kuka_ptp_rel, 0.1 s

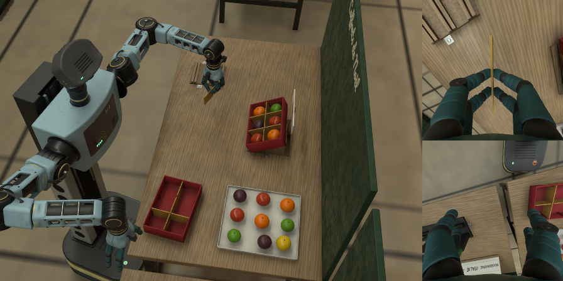R joints -4 119 11 116 -61 83 119, 387 -350 238, 0 0 -100, 0 100 0, 112, tips 19 -66 131, 19 66 131, -19 66 131, -19 -66 131. L joints 108 104 -106 112 -94 93 -5, 339 496 122, 0 1 -100, 97 -23 0, 0, tips 19 6 131, 19 -8 131, -19 -6 131, -19 7 130. Torso joints 699. Base. Camera 859 -834 1581, -23 57 -79, 92 38 1

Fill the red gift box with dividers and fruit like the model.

L: PTP_REL {A1 -0.84, A2 -3.60, A3 -0.06, A4 0.43, A5 1.09, A6 -1.03, A7 0.32}
